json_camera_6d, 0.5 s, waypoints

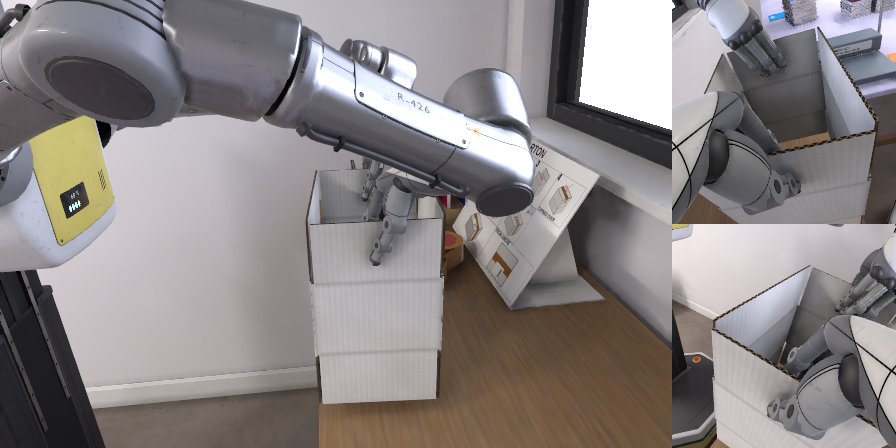R 52 36 652, -29 91 30, -21 -36 91, 0, tips 17 42 133, 25 58 135, 6 55 135, -11 52 131. L 54 -56 876, -28 91 29, -21 -36 91, 0, tips 17 -42 134, 19 -56 136, 6 -60 134, -11 -64 131. Base. Camera 1365, -9 -92 -38
{"right": {"position": [0.052, 0.036, 0.652], "rotation": [-0.935, -0.199, -0.295, -0.209, -0.364, 0.907], "gripper": 0.000, "thumb": [0.017, 0.042, 0.133], "index": [0.025, 0.058, 0.135], "middle": [0.006, 0.055, 0.135], "ring": [-0.011, 0.052, 0.131]}, "left": {"position": [0.054, -0.056, 0.876], "rotation": [-0.936, -0.193, -0.293, -0.211, -0.358, 0.910], "gripper": 0.000, "thumb": [0.017, -0.042, 0.134], "index": [0.019, -0.056, 0.136], "middle": [0.006, -0.060, 0.134], "ring": [-0.011, -0.064, 0.131]}, "base": [0.000, 0.000, 0.000]}

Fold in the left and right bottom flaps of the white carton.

{"right": {"position": [0.052, 0.036, 0.651], "rotation": [-0.935, -0.198, -0.295, -0.209, -0.363, 0.908], "gripper": 0.000, "thumb": [0.014, 0.066, 0.124], "index": [0.022, 0.043, 0.128], "middle": [0.005, 0.049, 0.131], "ring": [-0.011, 0.049, 0.129]}, "left": {"position": [0.054, -0.057, 0.876], "rotation": [-0.936, -0.192, -0.295, -0.213, -0.359, 0.909], "gripper": 0.000, "thumb": [0.017, -0.067, 0.122], "index": [0.021, -0.038, 0.127], "middle": [0.006, -0.053, 0.131], "ring": [-0.011, -0.061, 0.130]}, "base": [0.077, 0.004, 0.040]}
